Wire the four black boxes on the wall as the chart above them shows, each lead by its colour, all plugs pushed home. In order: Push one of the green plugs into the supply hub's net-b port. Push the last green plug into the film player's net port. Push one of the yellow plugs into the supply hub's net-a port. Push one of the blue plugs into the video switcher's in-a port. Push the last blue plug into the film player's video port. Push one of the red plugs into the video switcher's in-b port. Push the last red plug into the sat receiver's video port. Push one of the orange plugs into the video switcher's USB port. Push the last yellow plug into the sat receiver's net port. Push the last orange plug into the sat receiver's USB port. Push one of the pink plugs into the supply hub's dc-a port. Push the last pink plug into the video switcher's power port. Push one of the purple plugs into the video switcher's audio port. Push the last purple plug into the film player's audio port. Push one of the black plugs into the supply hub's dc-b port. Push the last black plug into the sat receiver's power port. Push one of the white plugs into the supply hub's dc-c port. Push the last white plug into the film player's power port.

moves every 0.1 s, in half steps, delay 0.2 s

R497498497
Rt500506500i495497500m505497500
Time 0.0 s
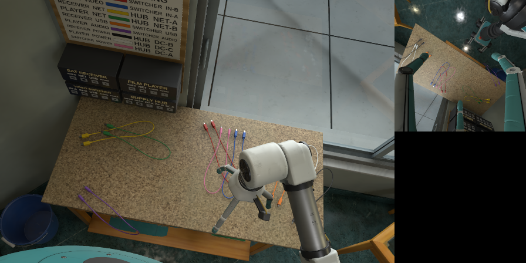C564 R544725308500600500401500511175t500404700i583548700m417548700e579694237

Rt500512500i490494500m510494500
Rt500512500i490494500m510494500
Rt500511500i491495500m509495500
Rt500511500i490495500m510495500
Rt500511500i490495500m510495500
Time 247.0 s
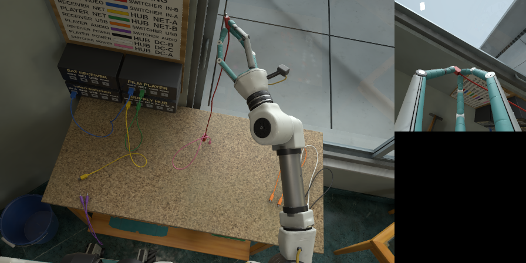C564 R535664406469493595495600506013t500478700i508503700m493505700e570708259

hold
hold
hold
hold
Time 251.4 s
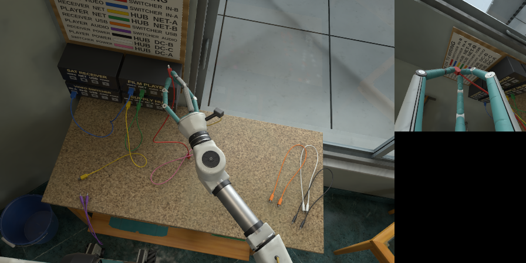C564 R497708395463502593491599494013t500478700i508503700m493505700e570718252

R437502478490480505500e500498503
R438498479490480505500e499494504
R438496479490478505500
R440496480490480505500
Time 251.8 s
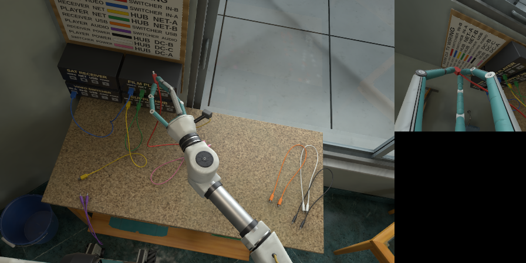C564 R486710391454507588489598487013t500478700i508503700m493505700e570717254

R442496480490480505500
R453496484492484503500
R463496488493488502500e500494500
R477500493496492502500e500498497
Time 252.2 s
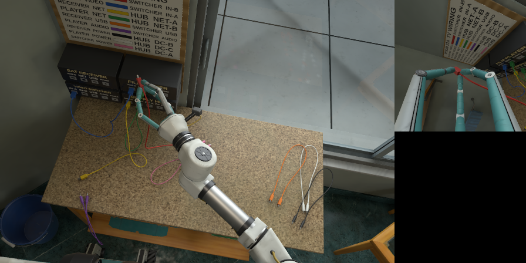C564 R476710388443510581488597479013t500478700i508503700m493505700e570715256

Re499492513
Re499494513
R494498497e501494511
R494498497e501496511
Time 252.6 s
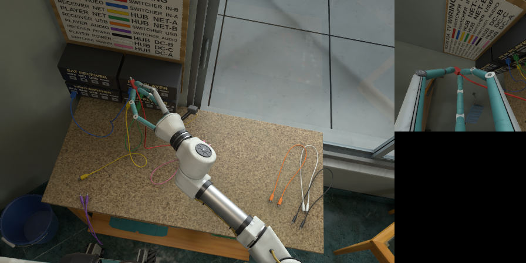C564 R472710386439511578488596476013t500478700i508503700m493505700e570714257

Re501498511
Re499498510
Re499500510
Re499500510
Re499500510
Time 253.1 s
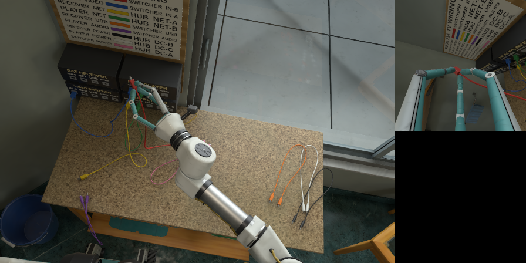C564 R472710386439512578488596476013t500478700i508503700m493505700e570714258

Re499500510
hold
hold
hold
hold
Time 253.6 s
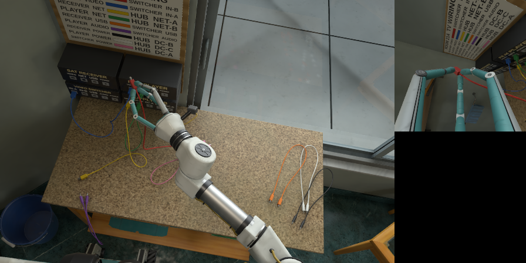C564 R472710386439512578488596476013t500478700i508503700m493505700e570714258

hold
hold
hold
R491506495
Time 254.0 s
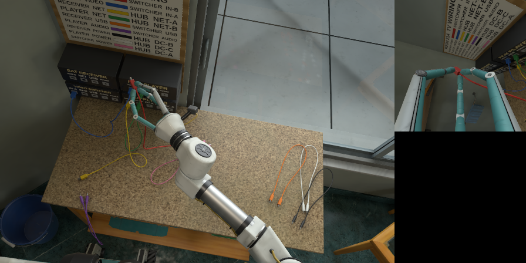C564 R472710386439512578488596476013t500478700i508503700m493505700e570714257

R485512492
R478524485
R472530480
R468538476
